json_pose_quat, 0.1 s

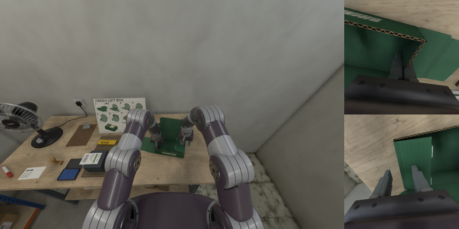R 487 -87 91, 0 -1 -100, 17 98 -1, 48. L 521 111 17, 13 -2 -99, 12 99 -1, 7. Base. Camera 25 1 818, 73 1 -69, 1 -100 0
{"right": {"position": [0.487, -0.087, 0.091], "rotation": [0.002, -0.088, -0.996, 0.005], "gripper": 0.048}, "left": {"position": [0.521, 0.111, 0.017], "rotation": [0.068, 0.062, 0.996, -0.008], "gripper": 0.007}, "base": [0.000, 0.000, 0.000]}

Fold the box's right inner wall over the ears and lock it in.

{"right": {"position": [0.487, -0.085, 0.079], "rotation": [0.003, -0.087, -0.996, 0.005]}, "left": {"position": [0.521, 0.111, 0.013], "rotation": [0.069, 0.062, 0.996, -0.007], "gripper": 0.000}}
